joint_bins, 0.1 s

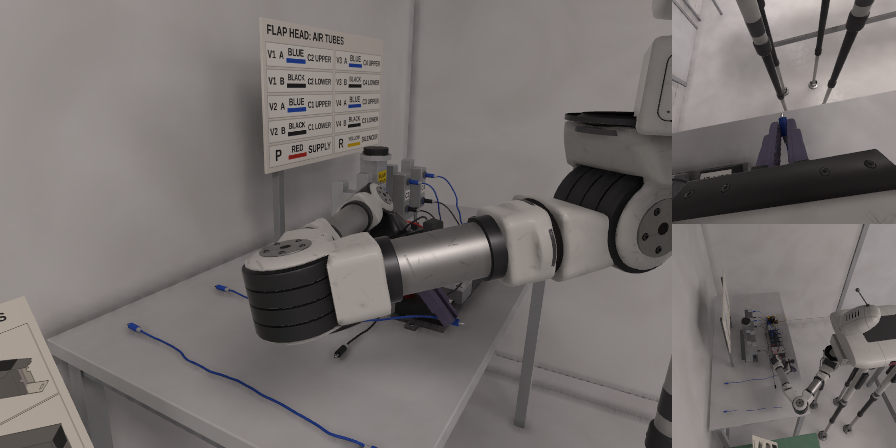R joints -47 81 96 127 59 96 96, 450 -117 935, -67 -1 -74, 0 100 0, 10. Torso joints 685. Base. Camera 256 586 1300, 48 -83 -28, -86 -50 1

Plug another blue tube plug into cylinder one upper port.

127 128 128 127 128 127 127 0 128 128 128 128
